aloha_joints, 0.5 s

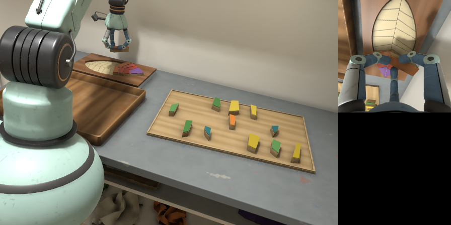R joints -14 52 56 1 66 30, 616 171 112, -4 4 -100, 96 -28 -5, 22, tips 0 -18 131, 17 8 133, -17 9 133. Torso joints 278. Base. Camera -535 -459 600, 82 25 -51, 35 -93 10
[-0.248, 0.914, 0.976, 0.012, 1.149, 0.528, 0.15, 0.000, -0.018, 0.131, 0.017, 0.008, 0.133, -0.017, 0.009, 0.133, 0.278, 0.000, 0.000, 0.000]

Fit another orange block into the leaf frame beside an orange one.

[-0.269, 0.881, 1.142, -0.056, 0.925, 0.525, 0.05, 0.000, -0.017, 0.131, 0.011, 0.006, 0.130, -0.011, 0.008, 0.129, 0.278, 0.000, 0.000, 0.000]
